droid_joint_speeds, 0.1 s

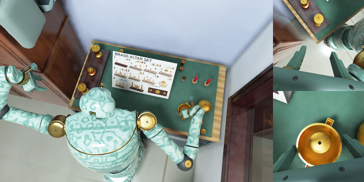R joints 127 147 -104 130 -124 98 -63, 235 -521 57, 32 10 -94, 29 -96 -1, 110. L joints 145 73 -66 114 -112 158 -71, 342 311 410, 13 -29 -95, -92 -39 -1, 58. Torso joints 164. Base. Camera -115 -197 1444, 35 0 -94, -6 -100 -2

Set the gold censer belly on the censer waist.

[0.01, -0.01, 0.03, -0.03, 0.02, 0.02, -0.03, 0.00, 0.07, -0.03, -0.03, -0.04, -0.04, 0.06, -0.05, 0.48, -0.015, 0.000, 0.000, 0.00]
